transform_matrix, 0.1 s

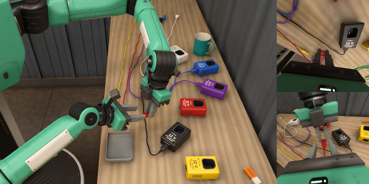R 493 331 117, 23 86 -45, 97 -26 -1, 40. L 507 377 93, -5 -20 -98, 96 -26 0, 15. Camera 928 -131 795, -50 54 -68, 73 68 0
right matrix: 0.123 0.966 0.227 0.493 0.434 -0.258 0.863 0.331 0.892 -0.008 -0.451 0.117; gripper: 0.040
left matrix: 0.257 0.965 -0.054 0.507 0.944 -0.263 -0.197 0.377 -0.204 0.000 -0.979 0.093; gripper: 0.015

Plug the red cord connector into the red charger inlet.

right matrix: 0.119 0.966 0.229 0.496 0.431 -0.258 0.864 0.339 0.894 -0.004 -0.447 0.103
left gripper: 0.000
